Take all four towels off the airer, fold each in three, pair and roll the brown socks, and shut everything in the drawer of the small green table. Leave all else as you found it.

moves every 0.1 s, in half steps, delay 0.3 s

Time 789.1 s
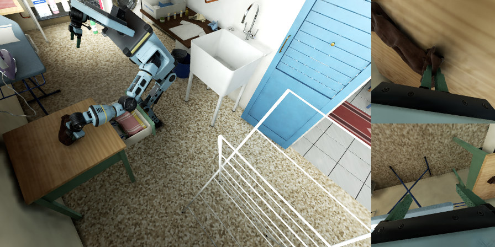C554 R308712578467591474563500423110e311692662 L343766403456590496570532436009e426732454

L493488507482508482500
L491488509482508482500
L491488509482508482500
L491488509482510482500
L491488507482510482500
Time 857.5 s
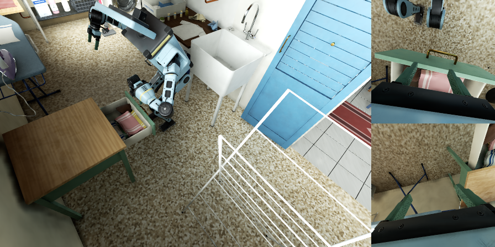C554 R344712576467591474563500423110e347692660 L435770497501600510563507423075e493731443

hold
hold
hold
hold
hold
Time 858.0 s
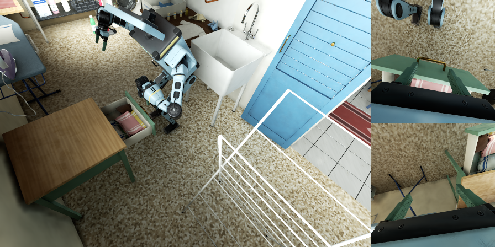C554 R355712576467591474563500423110e358692660 L447770496501599510563507423075e504731442

hold
hold
L498512498496500502500
L498522498490500505500
L498526498488500505500
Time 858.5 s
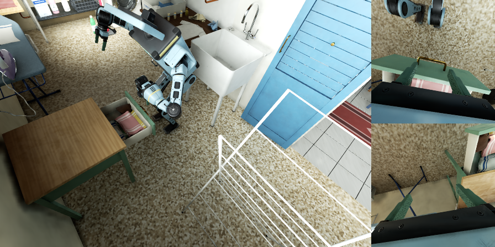C554 R355712576467591474563500423110e358692660 L446770496501600510563507423075e504731442

L498526498488500505500
L498526496489498507500
L498524496489498507500
L498524496488500505500
L496524496488500505500
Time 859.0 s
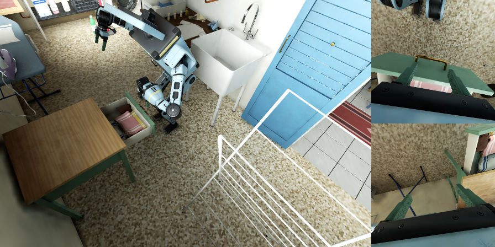C554 R355712576467591474563500423110e358692660 L446776496497600501563503422075e504734444

L491520493491500507500
L487514491493500509500
L487514489493500509500
L487512489493500509500
L487506489495500507500
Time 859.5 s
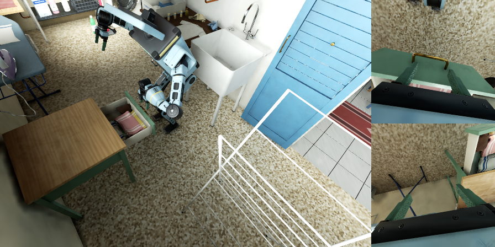C554 R355712576467591474563500423110e358692660 L444782494490599492563500422075e505737446

L489502489496500504500
L489500491496500504500
L489500489496500504500
L485500488496500504500
L480500484495500507500
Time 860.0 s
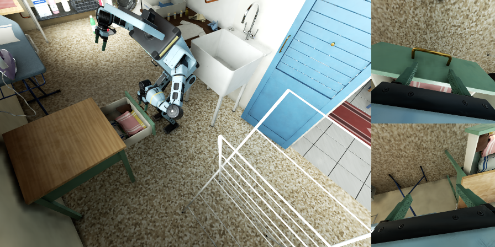C554 R355712576467591474563500423110e358692660 L441784491484598487563500423075e505738446

L476500482495500507500
L476500480495500507500
L476500480495500507500e493492495
L476500480495502507500
L476500482497502506500
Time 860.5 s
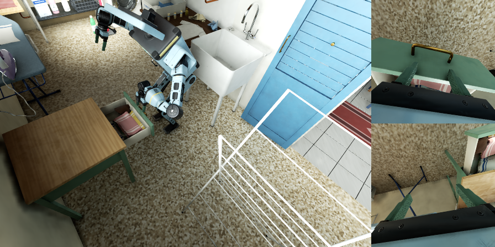C554 R355712576467591474563500423110e358692660 L436784488480596483564500423075e505737446

L478500482497500506500
L478500482495500507500
L476500480494500505500
L476500480494500505500
L478500482495502507500
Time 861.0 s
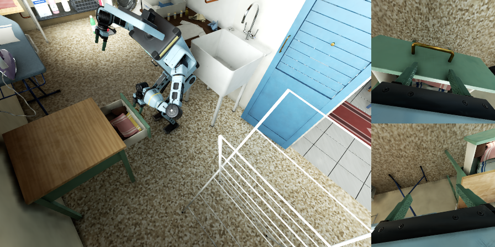C554 R355712576467591474563500423110e358692660 L430784483474594479564500423075e504736445

L478500482495502507500
L478500482495500507500
L478500480495500507500
L478500482495500507500
L478500482494502505500
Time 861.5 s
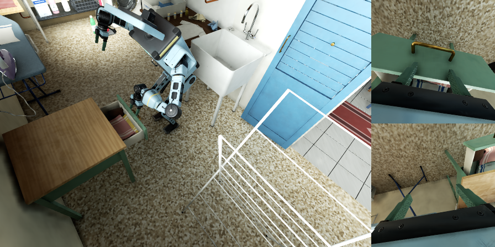C554 R355712576467591474563500423110e358692660 L424784478470592475563500423075e503736445

L478500482496502504500e494492497
L476500480497500506500e494492497
L478500482496500504500
L478500482496500504500
L478500482496502504500
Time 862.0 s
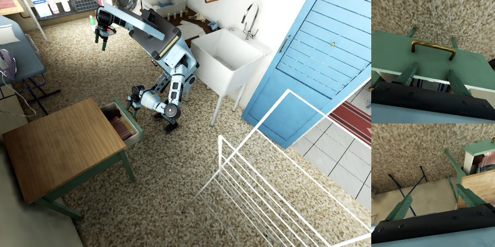C554 R355712576467591473563500423110e358692660 L418784473465589472563500423075e501736445

L478500482496502504500
L480500484496500504500
L478500484496500504500
L478500482494500505500
L478500482494502505500
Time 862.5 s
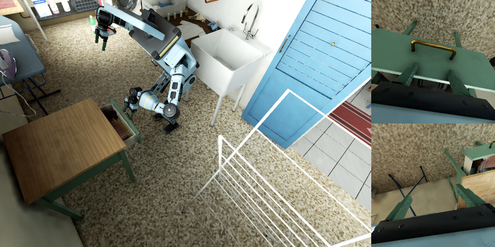C554 R355712576467591474563500423110e358692660 L413784469462587469563500423075e500735445

L478500482496502504500
L478500482496500504500
L478500482496500504500
L478500482496502504500e492494497
L478500482496502504500e492492497
